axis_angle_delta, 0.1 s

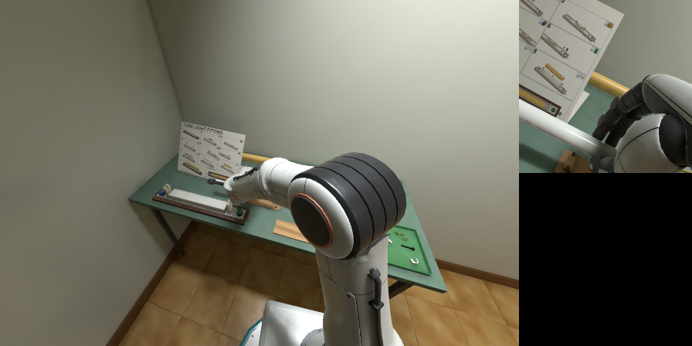R 602 376 108, 24 19 -95, 97 -12 22, 18, tips 22 49 176, 34 88 177, 9 88 177, -14 58 81, -31 59 73. Base. Camera 23 175 751, 73 15 -67, 20 -98 0

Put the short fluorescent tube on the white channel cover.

position: -1.2 4.6 2.2; rotation: 0.78 -0.51 -0.35 1.4; gripper: 0.3; thumb: 0.4 3.9 -1.7; index: -0.3 -2.1 -0.8; middle: -0.1 -2.1 -0.9; ring: -0.1 0.2 -0.1; little: 0.0 0.0 -0.1
